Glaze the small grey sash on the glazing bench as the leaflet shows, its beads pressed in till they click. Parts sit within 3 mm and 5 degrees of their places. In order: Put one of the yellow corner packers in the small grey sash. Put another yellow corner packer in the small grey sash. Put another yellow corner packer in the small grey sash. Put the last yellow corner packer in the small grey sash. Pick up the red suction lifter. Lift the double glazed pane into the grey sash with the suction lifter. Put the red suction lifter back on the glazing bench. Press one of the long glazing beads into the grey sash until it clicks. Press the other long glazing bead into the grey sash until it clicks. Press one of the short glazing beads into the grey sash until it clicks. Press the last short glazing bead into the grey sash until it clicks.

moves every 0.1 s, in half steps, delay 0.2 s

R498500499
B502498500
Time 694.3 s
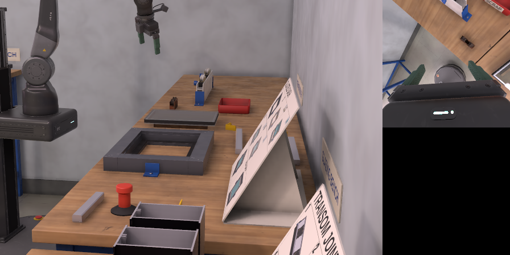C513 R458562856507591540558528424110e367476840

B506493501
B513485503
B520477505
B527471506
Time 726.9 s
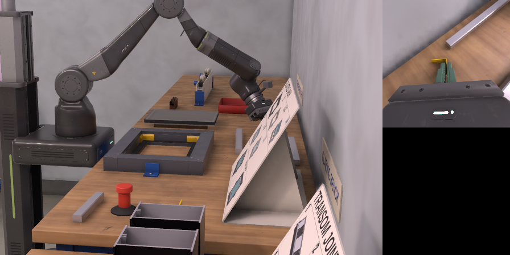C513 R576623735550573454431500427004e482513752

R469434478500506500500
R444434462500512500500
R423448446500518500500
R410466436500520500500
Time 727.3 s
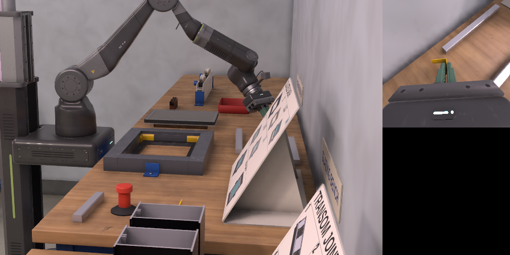C513 R572613732548573452429500429004e477507751

R407478434499522502500
R405480433499522502500
R405482433500522500500
R405484433500522500500
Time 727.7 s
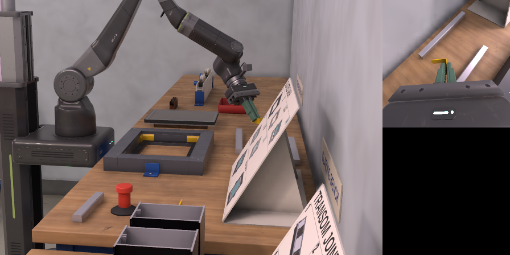C513 R554606718541573446420500440004e465497747

R404486435499522502500
R404488435499522502500
R404492435500522500500
R404494435500522500500
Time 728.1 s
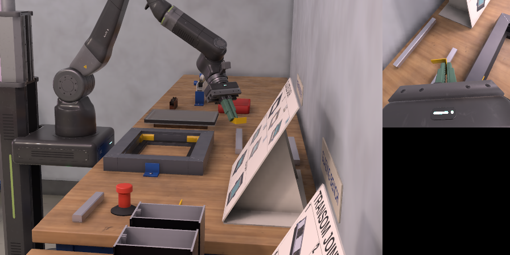C513 R534603704532573440411500454004e454490742

R404496435499522502500
R404498435499522502500
R403502436500522500500
R403502436500522500500
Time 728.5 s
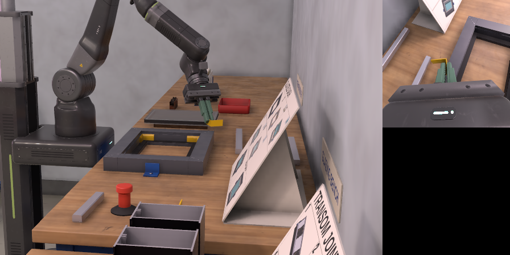C513 R511602688520573435405500470004e442485737

R403506436500522500500
R403508436499522502500
R405510437499522502500
R405512437500522500500
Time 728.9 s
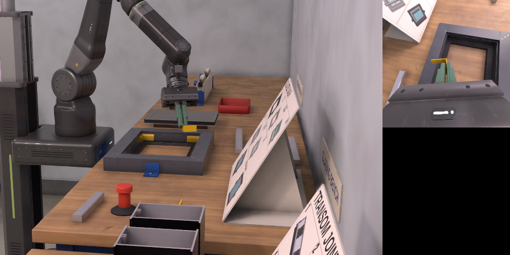C513 R493604675511574433401500484004e437483733

R405514437500522500500
R406516438499522502500
R413518443499520502500
R423516449500518500500
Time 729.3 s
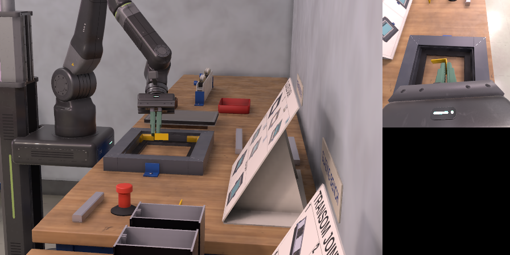C513 R473607661500574433400500500004e431482727

R444512465500514500500
R465506480499508502500
R485502493
hold
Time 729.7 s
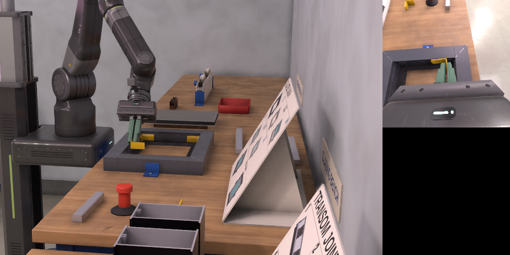C513 R459610652492574433401500511004e429483720

hold
hold
R499498502
hold
R501498503
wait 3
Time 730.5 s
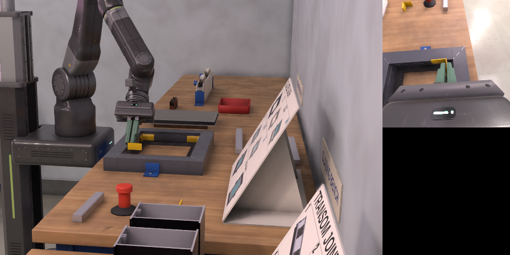C513 R458610651491574433401499512004e429484719

R499512502499502497500
R502526501498502496500
R502534501
R502534501
R498530499
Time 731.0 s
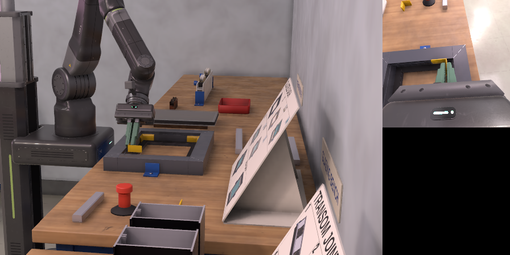C513 R458613651492573432401501513004e431485718

R498522499500500500510
R498512499500500500506
R498504499
hold
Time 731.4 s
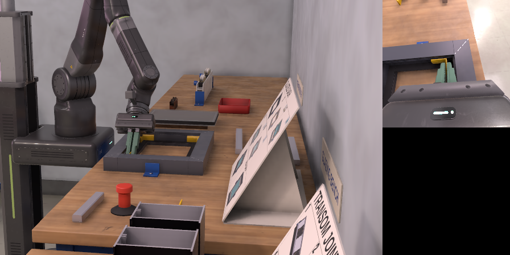C513 R458619651492573432401501513004e436489713

R499500502
hold
hold
hold
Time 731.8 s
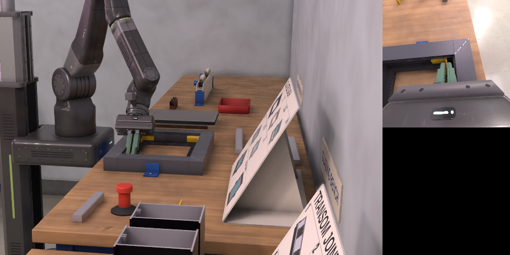C513 R458620650492573432401501513010e437489713

hold
R499484502
R499470502
R500466500
R504470500
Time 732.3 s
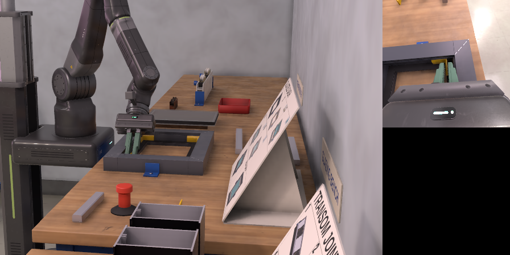C513 R458618650492573432401501513010e436488713

R514480500
R523492498502500501500
R525508497
R520518498
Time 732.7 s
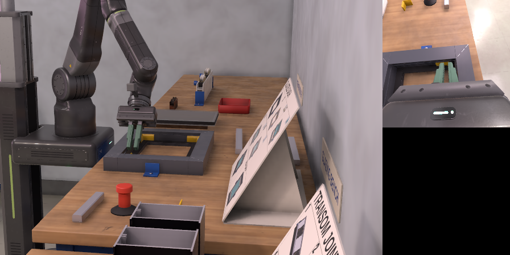C513 R460613650492573432401501513010e432486717

R511526498
R500530500
R491522499
R483510501
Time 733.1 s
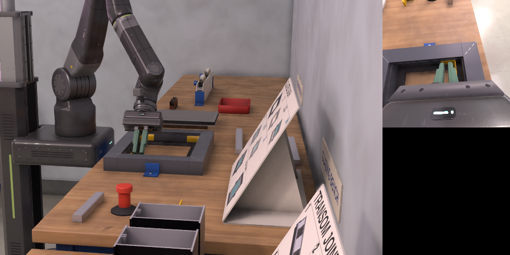C513 R464618649491574433401500513010e436488714

R478502501
R478498501
R481498500
R485498502
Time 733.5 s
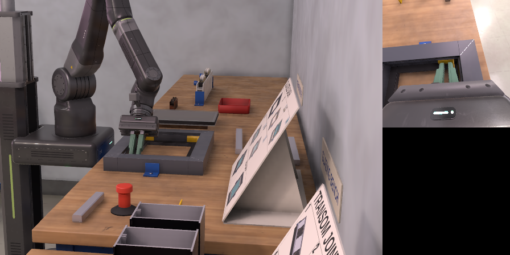C513 R460620649491574433401500513010e437490712

hold
R496498502
hold
hold
R505498503
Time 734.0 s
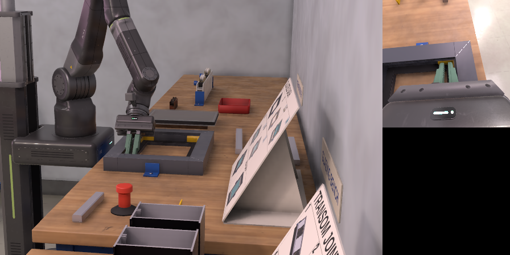C513 R458620649492574433401500513009e436489712

R511496505
R511480505
R509458501
R511436483
R517428459498500499521
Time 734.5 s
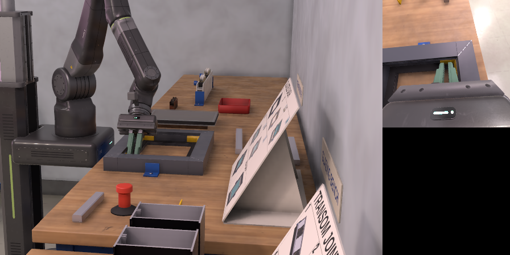C513 R460619649491574433401500513010e436489713

R528444430
R538466410
R543480399
R543486399
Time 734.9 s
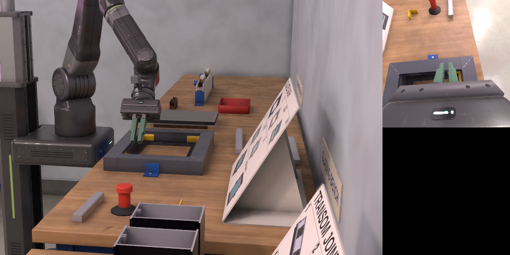C513 R464606641492573433401501513011e429485716

R540488400
R541492398497498501500
R543496399
R543502399
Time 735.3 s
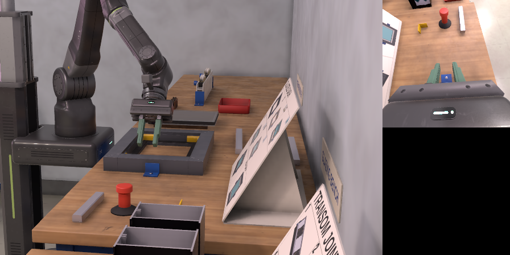C513 R473603619491574433401500513031e433491705

R543506399
R543508399
R541512401497500498500
R539516401
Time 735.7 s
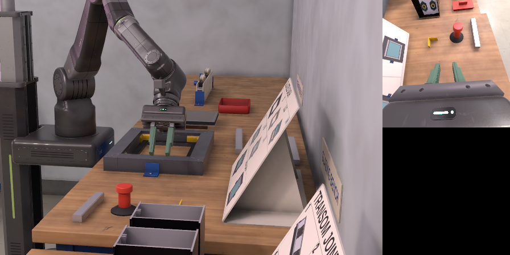C513 R483603596492573432401500512031e438502692

R537520408497498501500
R534520420497498501500
R524514444
R514508466
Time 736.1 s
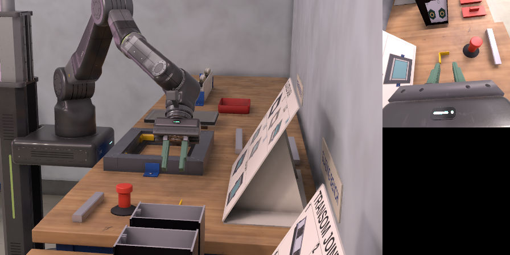C513 R492607575492573432401500512031e444517678

R506502487
hold
hold
hold
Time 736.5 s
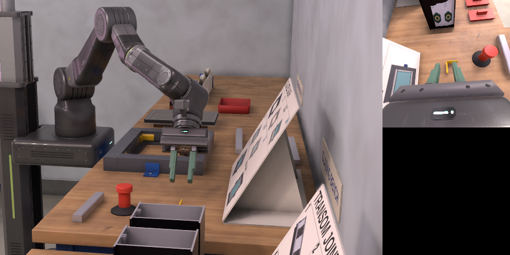C513 R496609566492572431401500512031e446526673

R499498502
R498506499
R498520496
R497534493
R498542492
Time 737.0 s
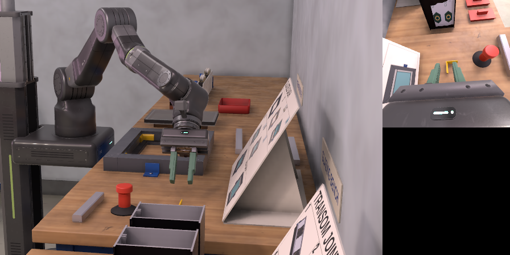C513 R496611566492572431401500512031e446527672

R498540492
R497534493
R496524495
R497516498
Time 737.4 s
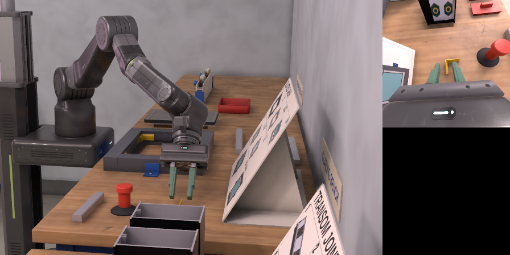C513 R495620564492572431401500512031e447534669

R498506499500500500470
R500502500
R499502502
hold
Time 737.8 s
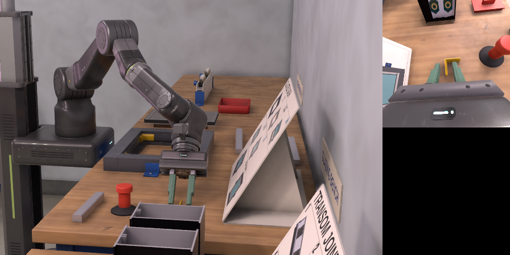C513 R495623563492572431401500512031e448535668

hold
hold
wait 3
R500474504
R500450512
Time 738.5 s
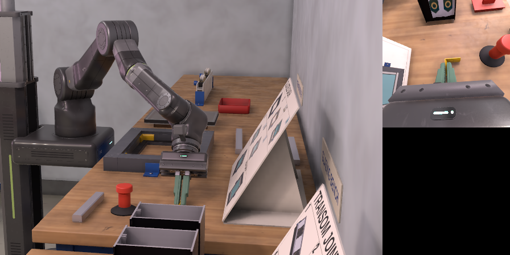C513 R495623563492572431401500512004e448536668

R499438542
R500444575
R501456600
R501472610
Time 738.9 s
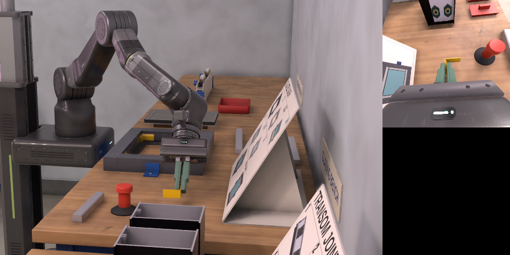C513 R495614569492572431401501512004e447529671

R502480613
R501482614
R501482614
R501482614
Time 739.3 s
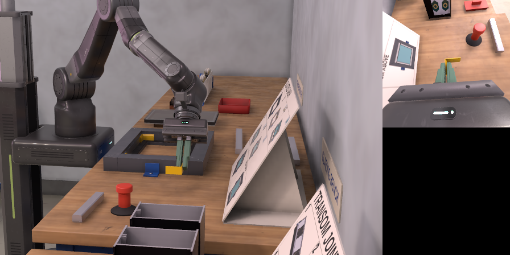C513 R496608591492572431401501512004e446512685

R501486614
R501492614
R501500614
R501508614
